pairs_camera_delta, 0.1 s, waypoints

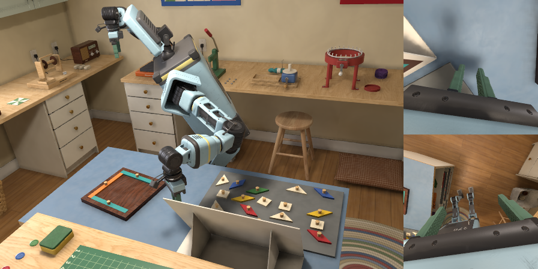R -461 -449 1983, 8 87 48, -11 -47 87, 110. L -96 266 1410, 8 87 48, -42 -41 81, 26. Base. Camera 971, -8 -87 -48

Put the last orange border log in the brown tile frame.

R: position x=+0 y=+0 z=+0 | L: position x=+73 y=+5 z=-19 rotation rx=+0.3 ry=+0.9 rz=+0.7 | base forward=+0 left=+0 turn_left=+0.0
